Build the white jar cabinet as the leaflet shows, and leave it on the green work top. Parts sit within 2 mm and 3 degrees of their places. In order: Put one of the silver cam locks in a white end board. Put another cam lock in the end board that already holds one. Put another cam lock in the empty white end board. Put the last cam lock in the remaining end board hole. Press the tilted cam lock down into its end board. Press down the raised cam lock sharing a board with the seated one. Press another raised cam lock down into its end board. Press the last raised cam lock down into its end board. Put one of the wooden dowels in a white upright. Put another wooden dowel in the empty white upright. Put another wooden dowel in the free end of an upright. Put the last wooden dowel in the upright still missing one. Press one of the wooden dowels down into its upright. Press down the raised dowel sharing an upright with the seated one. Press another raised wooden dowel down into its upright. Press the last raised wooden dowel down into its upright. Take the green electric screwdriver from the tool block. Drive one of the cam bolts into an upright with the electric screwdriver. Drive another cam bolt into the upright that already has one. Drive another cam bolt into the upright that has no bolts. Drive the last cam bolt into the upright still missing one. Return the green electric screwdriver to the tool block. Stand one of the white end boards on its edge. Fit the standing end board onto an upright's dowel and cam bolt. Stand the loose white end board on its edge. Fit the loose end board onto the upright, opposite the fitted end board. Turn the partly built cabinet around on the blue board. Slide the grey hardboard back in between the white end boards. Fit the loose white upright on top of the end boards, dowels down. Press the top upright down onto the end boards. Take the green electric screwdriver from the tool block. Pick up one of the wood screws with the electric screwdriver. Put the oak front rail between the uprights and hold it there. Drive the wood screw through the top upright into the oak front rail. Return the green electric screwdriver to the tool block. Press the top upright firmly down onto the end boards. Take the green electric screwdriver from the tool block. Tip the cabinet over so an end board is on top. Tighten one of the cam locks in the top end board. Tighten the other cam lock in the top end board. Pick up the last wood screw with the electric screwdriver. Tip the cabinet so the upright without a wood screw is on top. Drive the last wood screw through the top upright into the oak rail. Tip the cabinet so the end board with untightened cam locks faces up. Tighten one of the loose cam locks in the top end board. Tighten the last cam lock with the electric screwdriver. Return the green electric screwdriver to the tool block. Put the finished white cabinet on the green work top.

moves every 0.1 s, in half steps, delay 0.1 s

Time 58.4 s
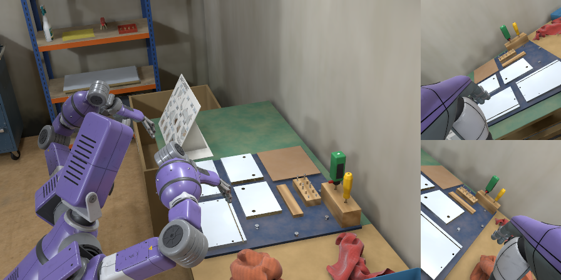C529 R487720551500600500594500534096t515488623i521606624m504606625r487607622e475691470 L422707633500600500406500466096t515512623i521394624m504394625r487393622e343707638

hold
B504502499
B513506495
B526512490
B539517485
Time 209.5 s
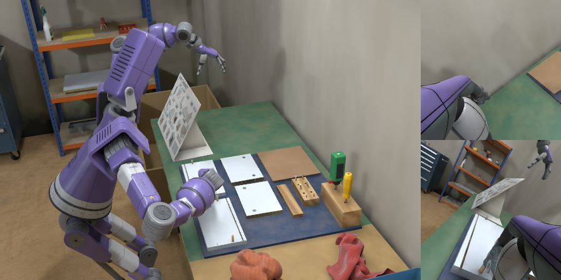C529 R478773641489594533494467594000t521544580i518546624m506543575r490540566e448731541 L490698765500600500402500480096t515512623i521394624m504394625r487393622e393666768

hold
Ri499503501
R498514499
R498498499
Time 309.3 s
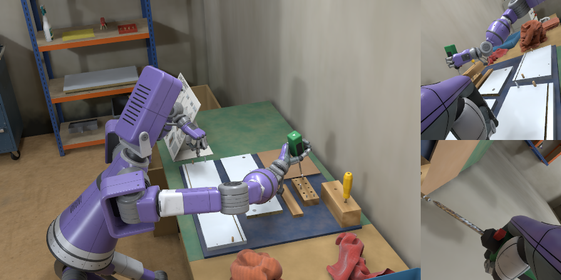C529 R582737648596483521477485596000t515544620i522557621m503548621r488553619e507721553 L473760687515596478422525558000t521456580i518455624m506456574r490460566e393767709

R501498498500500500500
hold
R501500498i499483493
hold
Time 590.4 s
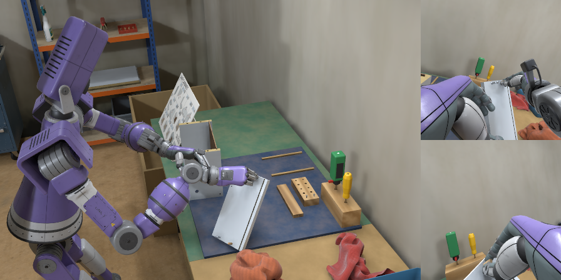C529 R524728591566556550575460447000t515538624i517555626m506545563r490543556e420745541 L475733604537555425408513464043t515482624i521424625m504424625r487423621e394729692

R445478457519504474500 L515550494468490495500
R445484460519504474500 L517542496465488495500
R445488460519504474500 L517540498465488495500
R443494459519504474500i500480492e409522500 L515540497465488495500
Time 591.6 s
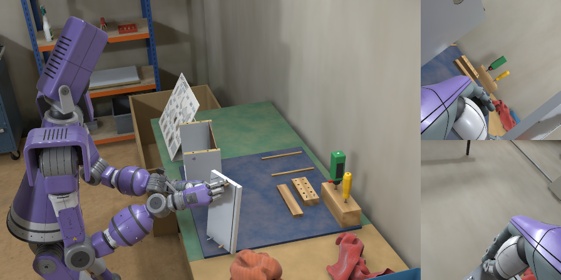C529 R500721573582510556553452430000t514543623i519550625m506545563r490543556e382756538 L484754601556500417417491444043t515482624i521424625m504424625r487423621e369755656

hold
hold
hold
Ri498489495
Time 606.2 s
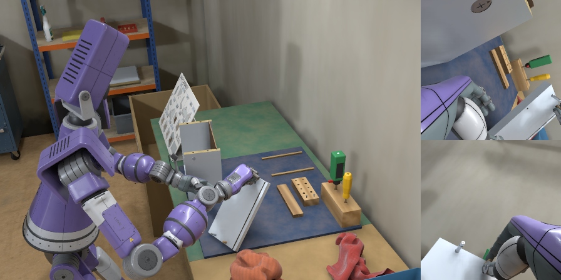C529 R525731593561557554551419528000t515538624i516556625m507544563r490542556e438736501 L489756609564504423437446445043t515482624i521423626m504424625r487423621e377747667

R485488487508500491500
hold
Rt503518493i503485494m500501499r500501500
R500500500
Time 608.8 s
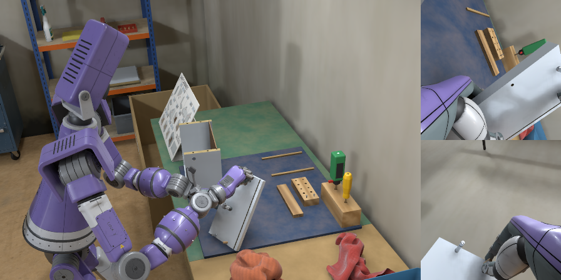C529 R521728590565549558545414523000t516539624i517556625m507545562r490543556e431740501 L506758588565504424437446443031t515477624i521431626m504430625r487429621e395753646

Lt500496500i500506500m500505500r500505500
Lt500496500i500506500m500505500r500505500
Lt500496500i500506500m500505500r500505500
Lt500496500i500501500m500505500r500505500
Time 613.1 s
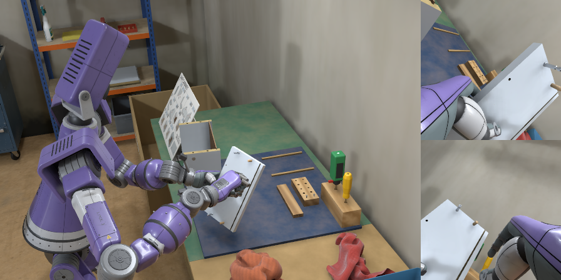C529 R514722566554569548559428537012t515527625i515566625m506544574r490540566e431711473 L505738592574519435439476424008t517465623i520441626m500444625r487446621e399752645

R500500500 L493430515534490487500t501455472m505516491e533486514
L492432516534490487500e532486511
L491434514534490487500e529488506
L491434514534490484500e529488506
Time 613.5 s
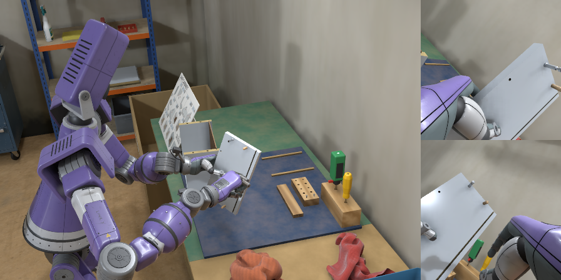C529 R514722566553570548559429538012t515527625i515566625m506544574r490540566e431709472 L503724596580527447444502417008t516466624i520441626m500444625r487446621e405750647

L492438516534490484500
L491450521534490487500
L488458524534490487500t500455472
L485468527534490487500
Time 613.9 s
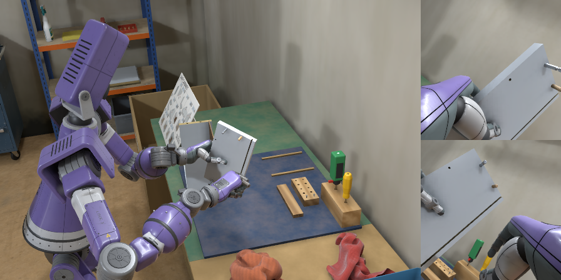C529 R514722566553570548559429538012t515527625i515566625m506544574r490540566e431710472 L502712600587531460452528417008t516466624i520441626m500444625r487446621e410747649

L486478530534492487500e499490536
L485486534534492487500e496488543
L485490534534490487500e488490542
L483492536534490487500e485490540
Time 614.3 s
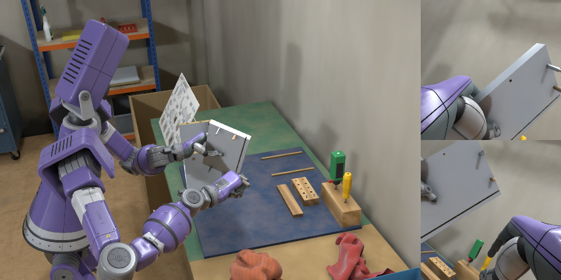C529 R514722566553570548559429538012t515527625i515566625m506544574r490540566e431710472 L499708607592531474461553425008t515466624i520441626m500444625r487445621e410745655

L483492536534490487500e483488543
L483494536534490487500e483488543
L485492537533490486500t500454472m505517490r501504498e481484542
L485494537534490487500e480484543
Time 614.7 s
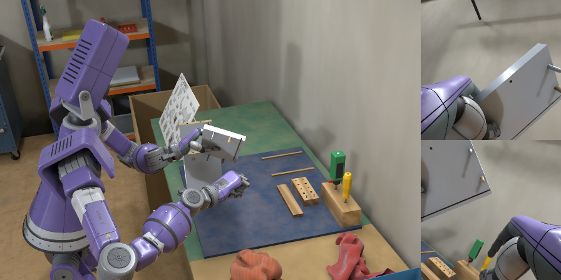C529 R514722566553570548559429538012t515527625i515566625m506544574r490540566e431710472 L496707615596526488472574438008t515467624i520442626m500444625r487445621e407743664

L485494537534490487500e479480545
L482496540534490487500
L478498552534490487500i499530483m505517491
L472506568534490487500
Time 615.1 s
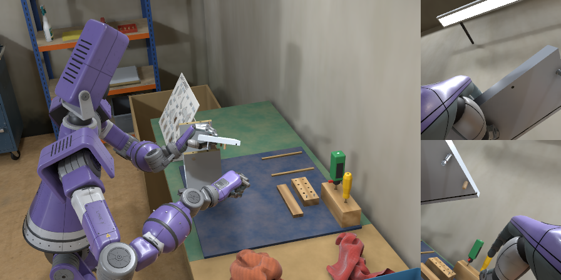C529 R514722566553570548559429538012t515527625i515566625m506544574r490540566e431709472 L492706624598518501484589457009t512468624i520444625m500444625r487443621e402739673

L467512584531492487500e441450578
L463518594527492489500e435438579
L460522605525492489500e432428573
L460520602523492491500e435426560
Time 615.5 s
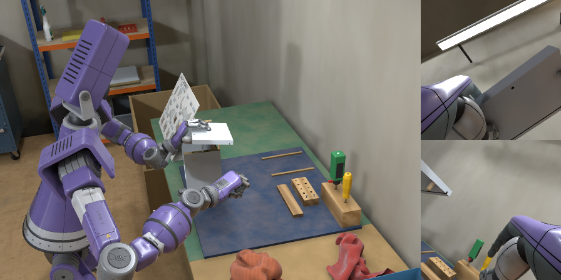C529 R514722566553570548559429538012t515527625i515566625m506544574r490540566e431710472 L485708642599509510494597477009t512468624i520444625m500444625r487443621e390729689

L460524605522492492500e441426552
L461524603522492492500e450430542
L465524596520494491500e462440531
L467520587518494491500t504452471e472450521
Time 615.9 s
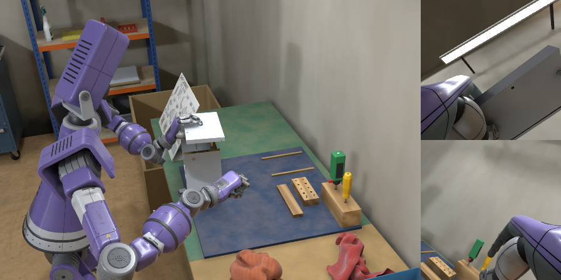C529 R514722566553570548559429538012t515527625i515566625m506544574r490540566e431710472 L477713664599501515500600494009t512468624i520444625m500444625r487443621e377713700

L478526557512494495500
L490526528
L498518509501498498500
hold
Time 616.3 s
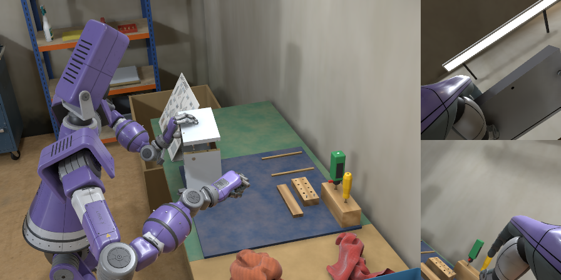C529 R514722566553570548559429538012t515527625i515566625m506544574r490540566e431710472 L473718674598496517504600502009t512468624i520444625m500444625r487443621e373707702

hold
L500498500
hold
L498504499499500504500
L496508499496500507500
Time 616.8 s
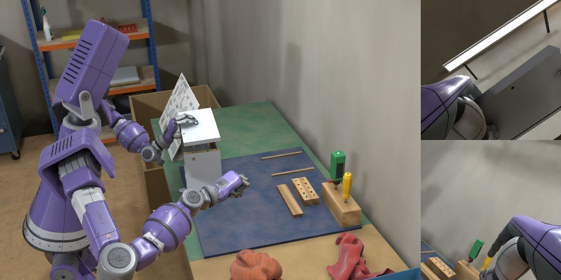C529 R514722566553570548559429538012t515527625i515566625m506544574r490540566e431710472 L473718675598496518504600502009t512468624i520444625m500444625r487443621e373708702

Lt505452471r500505498
hold
L498498499
hold
L498498499500502500500
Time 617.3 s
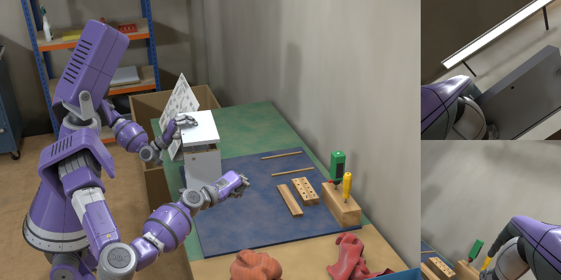C529 R514722566553570548559429538012t515527625i515566625m506544574r490540566e431710472 L472720674598499518501600500009t512468624i520444625m500444625r486443621e373707703

hold
L500500500
L501504498
L500504497
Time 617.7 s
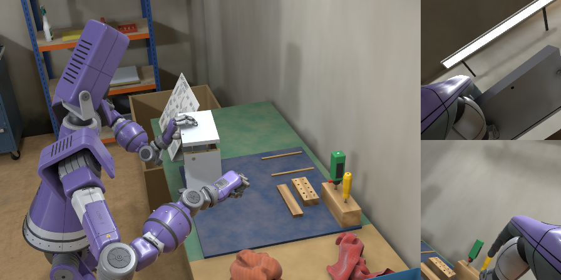C529 R514722566553570548559429538012t515527625i515566625m506544574r490540566e431710472 L472720674599499517501600500009t512468624i520444625m500444625r486443621e373707703

L500504497
hold
L500502500
hold
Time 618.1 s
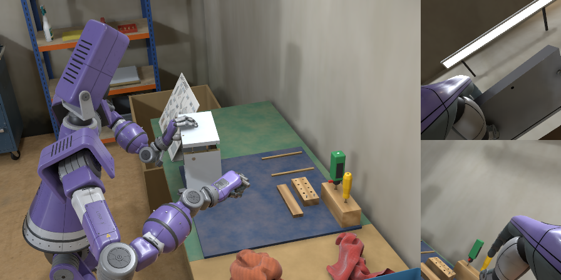C529 R514722566553570548559429538012t515527625i515566625m506544574r490540566e431710472 L472721674599499517501600500009t512468624i520444625m500444625r486443621e373708702

hold
L499500502t506452471
hold
L500500500
L501500498
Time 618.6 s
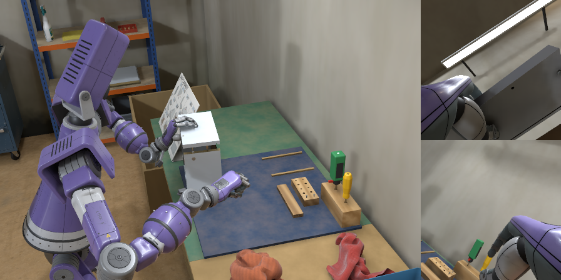C529 R514722566553570548559429538012t515527625i515566625m506544574r490540566e431710472 L472721674599499517501600500009t513468624i520444625m500444625r486443621e373708702

L501504498
L501508498
L500512500
L498516499
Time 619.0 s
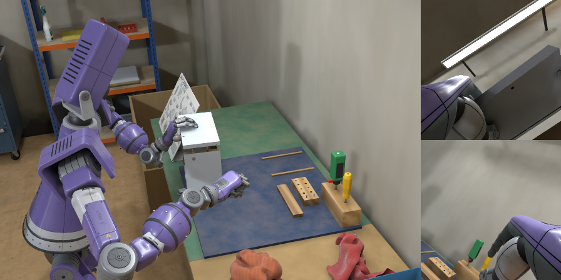C529 R514722566553570548559429538012t515527625i515566625m506544574r490540566e431710472 L472722674599499517501600500009t513468624i520444625m500444625r486443621e373709702

L498514499
L498514499
L500516500t507452471m505518490
L500520500
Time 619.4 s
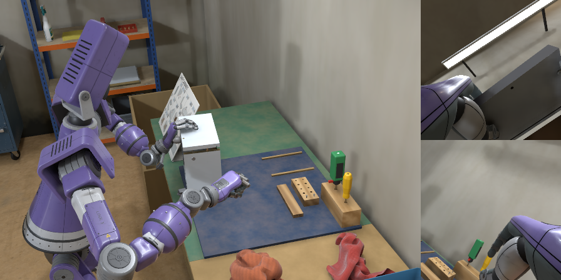C529 R514722566553570548559429538012t515527625i515566625m506544574r490540566e431710472 L472724674599498517502600500009t512468624i520444625m500443625r486442622e373710701

L500520500
hold
hold
hold
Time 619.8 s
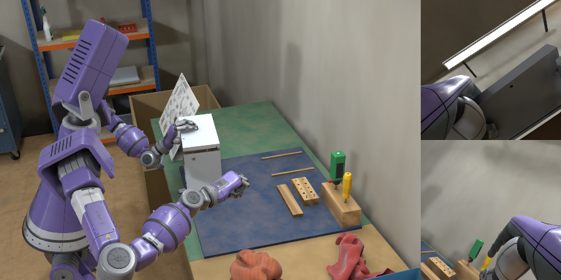C529 R514722566553570548559429538012t515527625i515566625m506544574r490540566e431710472 L472725674598497517503600501009t513466623i520442626m502442626r486441622e374711701

L501506498
L501500498t505463482i499525488m503515493r501506498
L500500500t501486496i500509497m501505498r500502499
Lt500500499i500499500m500499500r500499500
Lt500500499i500498500m499498500r500498500
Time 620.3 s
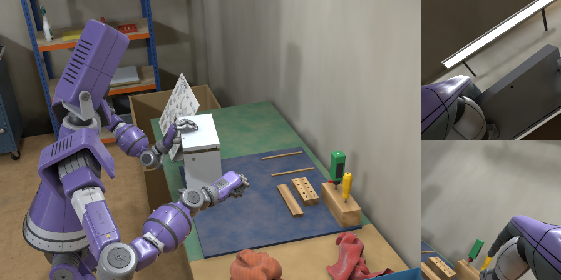C529 R514722566553570548559429538012t515527625i515566625m506544574r490540566e432710472 L472725674599499517501600500010t513467624i521442626m503442626r486441622e373710701

Lt500501499i500498500m499498500r500497500
Lt500501500i500498500m500498500r500497500
Lt500504500i500495500m500495500r500495500
Lt501508500i500489499m501490499r501491500
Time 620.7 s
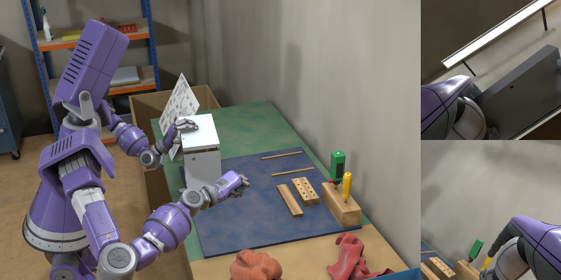C529 R514722566553570548559429538012t515527625i515566625m506544574r490540566e431710472 L472725674599499517501600500015t513469623i521439626m501439626r486438622e373710701

Lt501512500i500486499m501486499r501488500
Lt501510501m502490500r501490500
Lt501506501i500495500
Lm501499500
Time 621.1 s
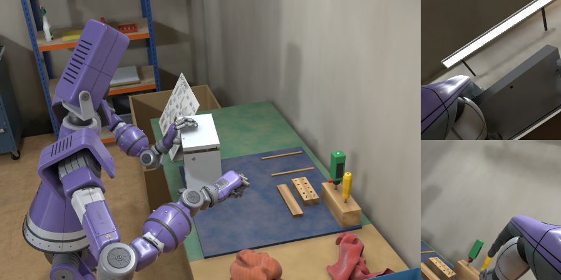C529 R514722566553570548559429538012t515527625i515566625m506544574r490540566e431710472 L472725674599499517501600500039t514480624i521426625m503426625r487426622e373710701

L496500499
L474500497
L448500491
L428500487
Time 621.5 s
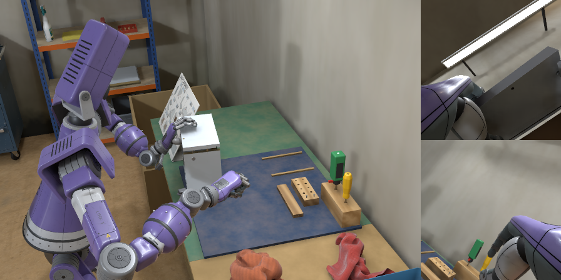C529 R514722566553570548559429538012t515527625i515566625m506544574r490540566e431710472 L470725674599499517501600500042t515482625i521425625m504425625r487424622e372709701

L421500486
L426500488
L441502490
L468500494
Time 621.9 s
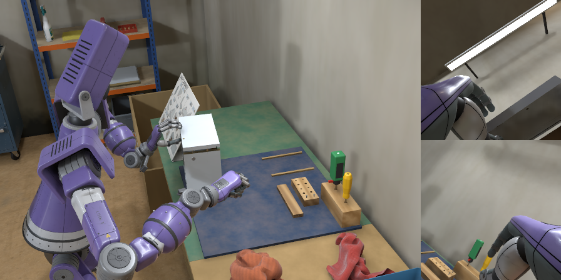C529 R514722566553570548559429538012t515527625i515566625m506544574r490540566e431710472 L455725671599500517500600500042t515482625i521425625m504425625r487424622e367703703

L488500498
hold
hold
hold
Rt500496500i500506501m500500504r500500501
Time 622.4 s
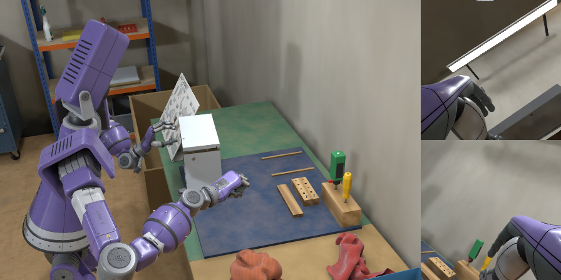C529 R514722566553570548559429538012t515527625i515566625m506544574r490540566e431710472 L450725671599499517501600500042t515482625i521425625m504425625r487424622e366701704

Rt500484502i500519502m499505523r500498513
Rt500470501i501530501m498528544r498513541
Rt500466498i504529499m497551545r497544554
Rt500475496i506522497m499552528r497561542
